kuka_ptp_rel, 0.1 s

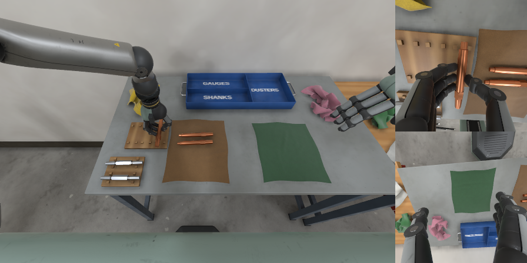R joints -4 126 9 116 -75 34 35, 405 -445 288, 0 0 -100, 0 100 0, 126, tips 0 -75 145, 23 74 147, 0 74 147, -23 74 147. L joints 108 25 -126 98 -60 12 -109, 543 157 64, 0 0 -100, 1 -100 0, 12, tips 0 14 143, 23 -15 146, 0 -15 146, -23 -15 146. Torso joints 769. Base. Head 0 54. Camera 128 -1 625, 58 0 -81, 0 -100 0

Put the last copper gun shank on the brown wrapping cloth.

L: PTP_REL {A1 -0.02, A2 -0.08, A3 0.11, A4 0.04, A5 -0.08, A6 -0.03, A7 0.38}
L: GRIP(0.0)
